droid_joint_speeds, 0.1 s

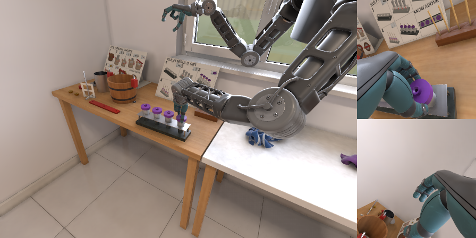R joints 19 18 -6 119 4 -64 18, 631 -262 497, 59 -2 -80, 80 -4 59, 60, tips 15 9 124, 24 84 126, 7 84 125, -10 40 66. L joints 23 24 -51 85 55 -51 -37, 464 33 114, 1 -1 -100, -33 95 -1, 45, tips 15 -15 124, 24 -76 125, 6 -74 125, -10 -41 62. Torso joints 547. Base. Camera 320 739 562, 18 -82 -54, -97 -26 6

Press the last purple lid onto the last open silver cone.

[0.00, 0.00, 0.00, 0.00, 0.00, 0.00, 0.00, 0.38, 0.000, 0.000, 0.000, 0.000, 0.000, 0.000, 0.000, 0.000, 0.000, 0.000, 0.000, 0.000, -0.04, 0.01, -0.01, -0.04, 0.01, 0.06, -0.05, 0.70, 0.000, 0.000, 0.000, 0.000, 0.000, 0.000, 0.000, 0.000, 0.000, 0.000, 0.000, 0.000, -0.001, 0.000, 0.000, 0.00]
